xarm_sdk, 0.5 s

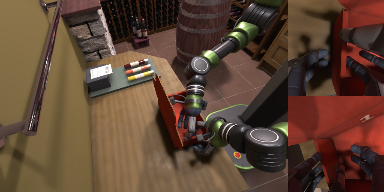R 595 71 878, 37 40 -84, -26 -82 -50, 59, tips 0 -38 146, 12 38 146, -12 38 147. L 565 111 854, 34 -23 -91, -8 -97 21, 32, tips 0 25 146, 12 -24 147, -12 -24 146. Base. Camera 750 266 1410, -8 -61 -78, -95 28 -12
right.set_servo_cartesian([595.2, 71.1, 878.0, -149.2, -11.3, -24.5])
right.set_gripper_position(399)
right.move_thumb(0.0, -38.3, 145.5)
right.move_index(11.5, 38.0, 146.5)
right.move_middle(-11.5, 38.1, 146.7)
left.set_servo_cartesian([564.6, 111.1, 854.5, 167.0, -20.3, -0.2])
left.set_gripper_position(214)
left.move_thumb(0.0, 24.9, 145.8)
left.move_index(11.5, -24.1, 146.9)
left.move_middle(-11.5, -23.8, 146.4)
base.move(0.0, 0.0, 0.0)

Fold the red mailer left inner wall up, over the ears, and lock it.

right.set_servo_cartesian([563.9, 9.0, 932.0, -157.9, -11.5, -24.7])
right.set_gripper_position(363)
right.move_thumb(0.0, -36.2, 145.0)
right.move_index(11.5, 37.6, 146.5)
right.move_middle(-11.5, 37.8, 146.8)
left.set_servo_cartesian([554.5, 115.5, 893.7, 167.0, -20.0, -0.1])
left.set_gripper_position(212)
left.move_thumb(0.0, 24.8, 145.8)
left.move_index(11.5, -24.1, 147.0)
left.move_middle(-11.5, -23.9, 146.3)
